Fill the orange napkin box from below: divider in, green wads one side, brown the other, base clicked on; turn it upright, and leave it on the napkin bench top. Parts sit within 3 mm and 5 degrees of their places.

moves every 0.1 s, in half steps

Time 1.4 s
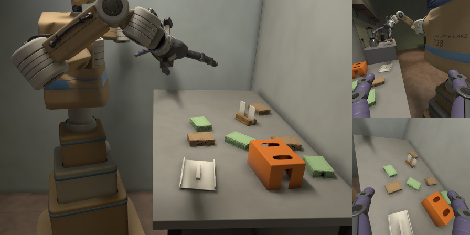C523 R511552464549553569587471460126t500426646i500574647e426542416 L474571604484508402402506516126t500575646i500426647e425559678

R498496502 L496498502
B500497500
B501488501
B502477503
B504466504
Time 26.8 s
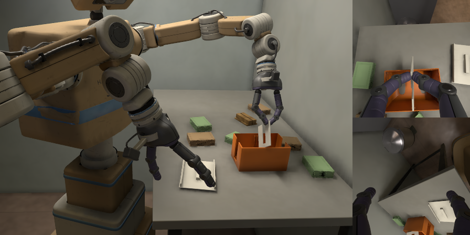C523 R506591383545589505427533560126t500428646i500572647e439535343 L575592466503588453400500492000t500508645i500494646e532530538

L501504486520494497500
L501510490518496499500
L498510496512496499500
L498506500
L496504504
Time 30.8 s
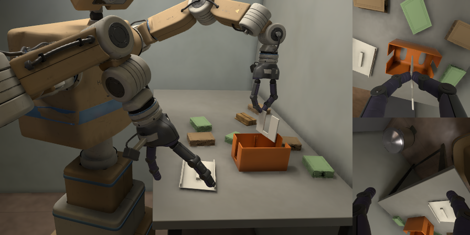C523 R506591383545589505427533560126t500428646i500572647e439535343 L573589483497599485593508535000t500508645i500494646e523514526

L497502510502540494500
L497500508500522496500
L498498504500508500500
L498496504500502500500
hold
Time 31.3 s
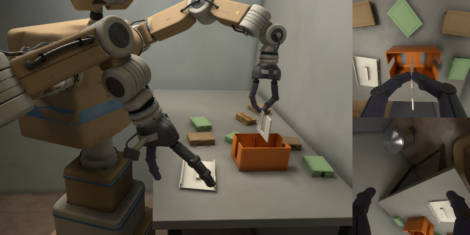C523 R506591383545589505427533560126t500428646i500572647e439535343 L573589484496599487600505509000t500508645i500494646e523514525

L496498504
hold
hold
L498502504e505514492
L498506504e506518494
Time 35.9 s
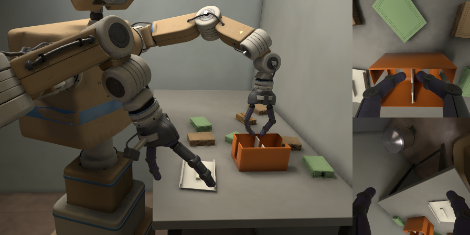C523 R506591383545589505427533560126t500428646i500572647e439535343 L572609485497599486600504509017t500517646i500483646e529527528

L482450523502498500500t500511500i500489501
L465474550504496500500t500523500i500477501
L449500575504494500500t500530500i500469500
L435514594504492500500
L429520601506492500500i500486499
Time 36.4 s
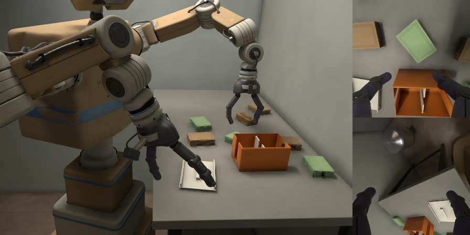C523 R506591383545589505427533560126t500428646i500572647e439535343 L561607502499599490599502514076t500547646i500454647e530520548

L425524605508492503500
L423524605508490503500
L425524603508490501500e478506591
L425524605508492501500e472506586
L427524603508492503500e468514584
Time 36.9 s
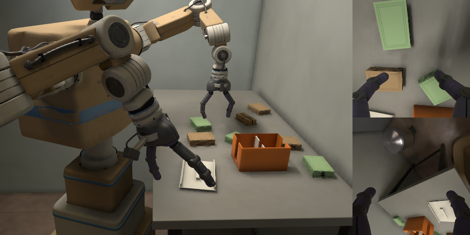C523 R506591383545589505427533560126t500428646i500572647e439535343 L541613530500600496597501523081t500549646i500452646e524521577

L431522596506492502500e465518578
L442520578506494500500
L456514559506496500500
L476506534
L489500515502498502500
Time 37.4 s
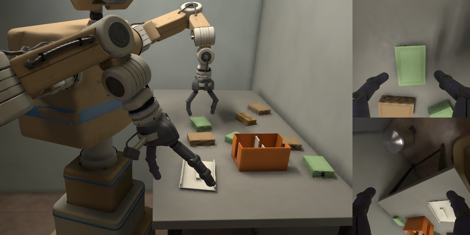C523 R506591383545589505427533560126t500428646i500572647e439535343 L530618546500600499596500527081t500549646i500451646e516525593

hold
hold
L498498500
hold
hold
L498498498
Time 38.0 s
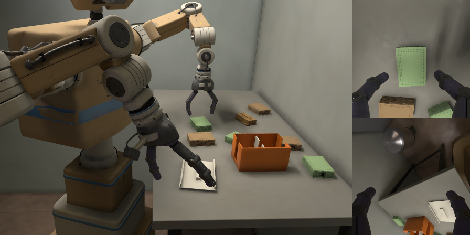C523 R506591383545589505427533560126t500428646i500572647e439535343 L529618547500600500596500528081t500549646i500451646e516525593

hold
L500498500
hold
hold
L498506502
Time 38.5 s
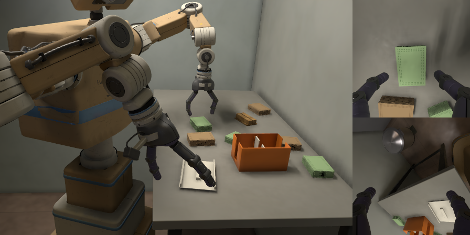C523 R506591383545589505427533560126t500428646i500572647e439535343 L530618546500600500596500528081t500549646i500451646e516525593

L498516502500500498500
L498532502
L498544500t500493500i500506500
L498538502t500487500i500512500e512530495
L498522502i500512500e508526497
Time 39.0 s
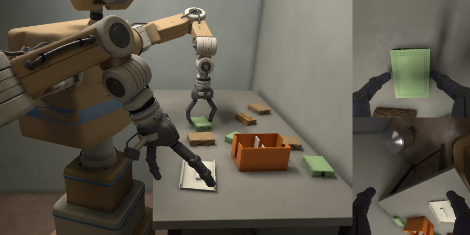C523 R506591383544589505427533560126t500428646i500572647e439535343 L530627546500600500596500528065t500540646i500458646e519531592

L498508502t500498500i500505500e504514496
Lt500496499i500509499e502506496
Lt500493498i500514498
hold
L500496500t500490499i500514499
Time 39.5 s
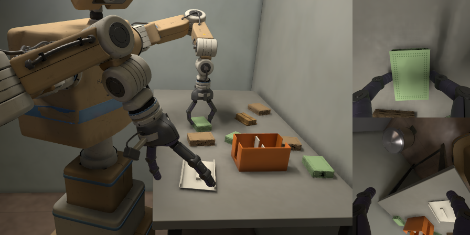C523 R506591383545589505427533560126t500428646i500572647e439535343 L530628546500600500596500528060t500538646i500462646e519533592

L500484500t500490499i500514499
L504470500500498500500t500490499
L524460504500494500500
L548454507500486500500
L573446511500480500500t500493499i500511498
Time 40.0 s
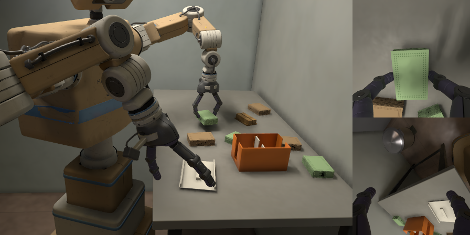C523 R506591383545589505427533560126t500428646i500572647e439535343 L535620547500600500594500533056t500536646i500464647e518529593

L591438512502476500500t500495500i500508499
L597434513502474500500t500496500i500506499
L593438512500474498500t500497500i500505500e515466457
L581446512500476498500t500498499i500503499e515466451
L566456509500482498500i500502500e516468449
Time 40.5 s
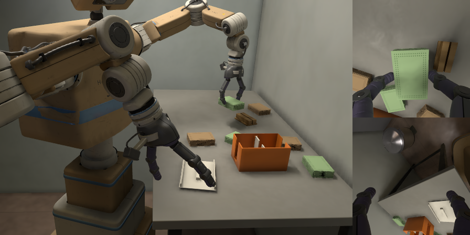C523 R506591383545589505427533560126t500428646i500572647e439535343 L562604550500600499583501555056t500537646i500464647e521521584

L542470507502488498500t500498500
L518484503502494498500t500496500i500505500
Lt500494500i500509499
L500496502t500493499i500510498
L498498502t500492499i500511498
Lt500494499i500510499
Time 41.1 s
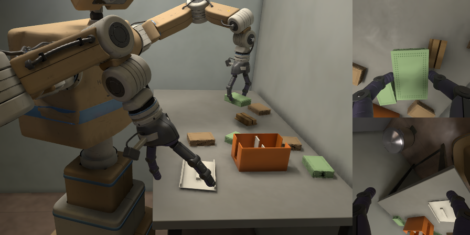C523 R506591383545589505427533560126t500428646i500572647e439535343 L567601551500600500581500559056t500536646i500464646e522518579

Lt500495499i500507499 B500500499
Lt500496499i500506499 B500500492
Li500505499 B500500480
Lt500497500i500504500 B500501466
B500501453
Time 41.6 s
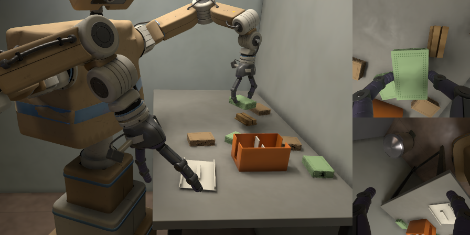C523 R498591378545589501432533565126t500428646i500572647e431535343 L572601541500600500585500552056t500537646i500464647e527518574

Lt500496500i500506500 B500501443
Lt500495499i500507499 B500501435
B500502431
Lt500496499i500506499 B499502426
B499501427
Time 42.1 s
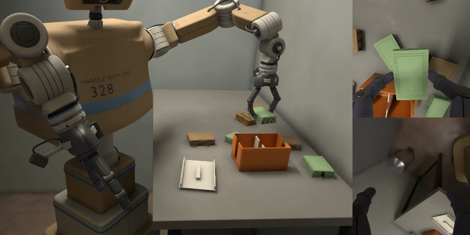C523 R469591367544589490450533580126t500428646i500572647e396535350 L582601506500600500596500529056t500536646i500464647e547518550

B500501433
B500501439
B500501448
B500501459
B500501474
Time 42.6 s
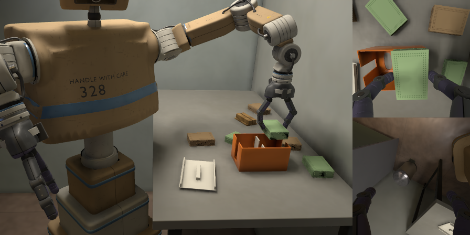C523 R446591363541589482467533588126t500428646i500572647e369535362 L583601477500600500600500509056t500537646i500464647e559518525

B500500488
L500498502498500500500
Li500507499
hold
hold
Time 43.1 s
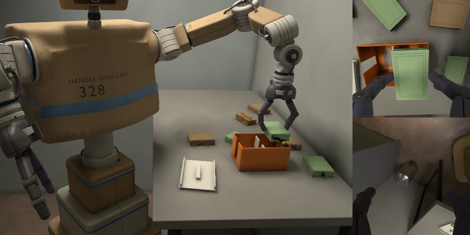C523 R444591363541589481468533589126t500428646i500572647e366535364 L583601475500600500600500508056t500537646i500464647e560518523

L500506504
L500516506
L500534504
L500552502
L500562502
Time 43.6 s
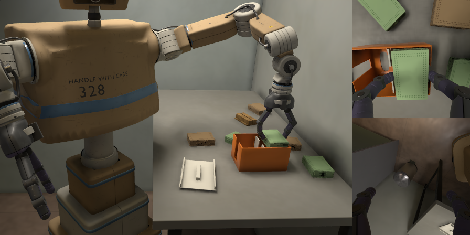C523 R445591363541589481468533589126t500428646i500572647e366535364 L584610476500600500600500508056t500537646i500464647e561522523

L500562502
L498560502
L498556502
L498542502e507532490
L498524502500500500500e504522494
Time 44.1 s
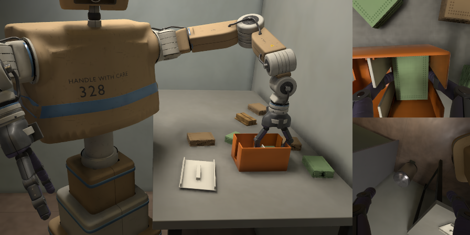C523 R445591363541589481468533589126t500428646i500572647e366535364 L584625476500600500600500508056t500537646i500464647e564531521

L498508502e502512496
hold
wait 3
L498498502
L500500500t500497500i500505499
L500502500t500499500i500502500
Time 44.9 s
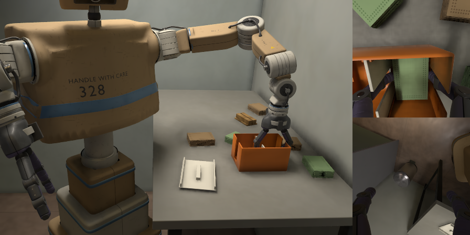C523 R445591363541589481468533589126t500428646i500572647e366535364 L584626476500600500600500508056t500537646i500464647e564533521

Lt500501500i500499500
L498498502t500503500i500497500
L498496502t500504500i500496500
L498488502
L498472502
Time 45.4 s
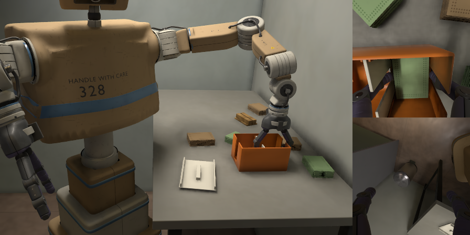C523 R445591363541589481468533589126t500428646i500572647e366535364 L584626476500600500600500508064t500541646i500460647e564533521

L498446502
L498422502i500499500
L500414504500498500500
L502416506500492500500t500506500i500494500
L511438519502478500500t500508500i500492500e490470501
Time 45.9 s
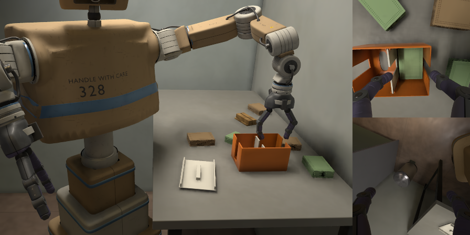C523 R445591363541589481468533589126t500428646i500572647e366535364 L584607476501600499599500511067t500543646i500458647e562524524

L524462534502458502500e489472507
L538486553500436502500
L546504563500422500500
L549512570502416500500
L549512570500414500500
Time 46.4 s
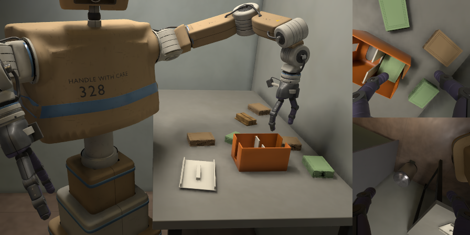C523 R445591363541589481468533589126t500428646i500572647e366535364 L595604490499600500575501566081t500549646i500452647e562523531

L549518568500414498500
L547528567502416498500
L540542557502430500500
L531550544500446498500
L518540527500466498500
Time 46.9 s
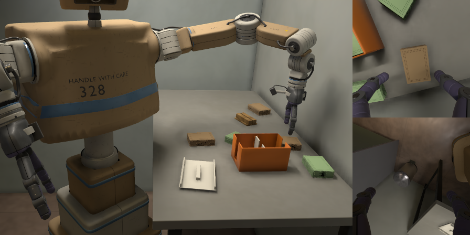C523 R445591363541589481468533589126t500428646i500572647e366535364 L606612505499600500519500598081t500549646i500452647e564532535

L507526515500484498500
L500510502500494498500
hold
hold
hold
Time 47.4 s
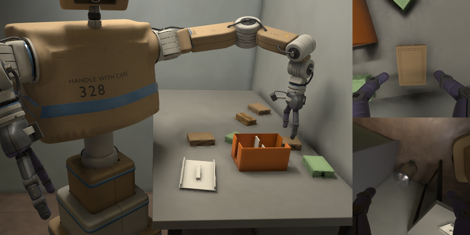C523 R445591363541589481468533589126t500428646i500572647e366535364 L608618507500600500506500600081t500549646i500452647e564534535

hold
L498498502
L498502502
L496508504
L496522504
L496542502
L498544502t500487500i500512500e503518488
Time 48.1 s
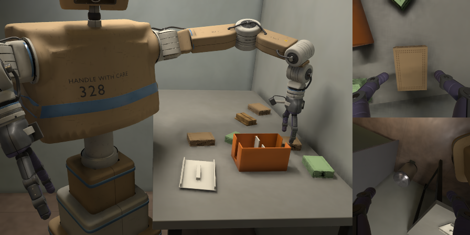C523 R445591363541589481468533589126t500428646i500572647e367535364 L608622508500600500506500600081t500549646i500452647e565537536

L498528502500500500500
L498512502i500511500
Lt500498500
L496500500t500496499i500509499
Lt500493499i500514498
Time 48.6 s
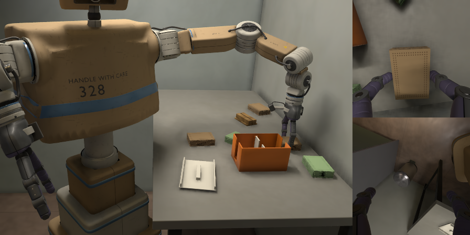C523 R445591363541589481468533589126t500428646i500572647e366535364 L608628508500600500507500600062t500539646i500461647e565539535

L498500502t500492499
L498494502t500490499i500514498
L498482502t500490499i500514498
L492458497500504500500t500490499
L485430491500512500500
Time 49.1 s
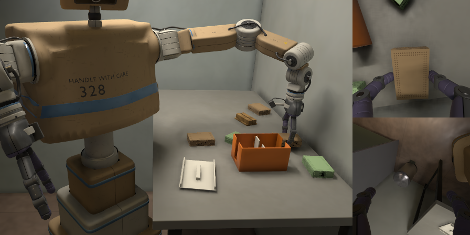C523 R445591363541589481468533589126t500428646i500572647e367535364 L607622507500600500509500600056t500537646i500464646e565537536

L467410478500528500500
L443402460500548500500t500493499i500511499
L425414447500564500500t500495499i500508499e484438499
L416436440502574502500t500497499i500506499e485444487
L412452436502580502500t500498500i500504500e486450477
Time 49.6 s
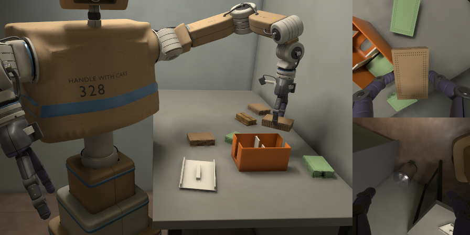C523 R445591363541589481468533589126t500428646i500572647e367535364 L590601494501600500559500581056t500537646i500464646e561523538

L412468436500580502500t500498500i500503500e486458471
L410478436500580502500t500498500i500502500e488466465
L412484438500578502500t500497499i500504499e491474459
L420496442500570502500t500496499i500505499e495482458
L435516453500558502500t500495499i500507499e499496458
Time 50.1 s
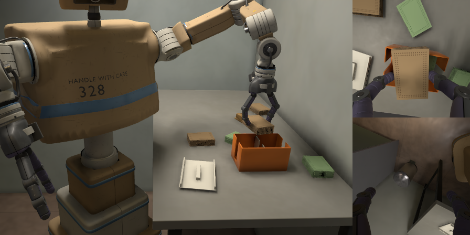C523 R445591363541589481468533589126t500428646i500572647e367535364 L568598478501600500597499524057t500537646i500463646e558514530

L452526467500542502500t500494499i500508499e502504466
L473524484500522502500i500509499
L486514493498510502500t500493500i500510499
L496506500
Lt500494500i500509499
